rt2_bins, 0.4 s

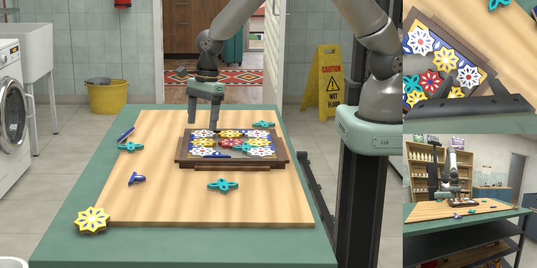R 81 -520 72, 9 -10 -99, -73 -68 0, 81. Camera 1588 -478 529, -95 -3 -31, -3 100 -1

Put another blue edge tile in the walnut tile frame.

0 119 89 141 133 135 75 111
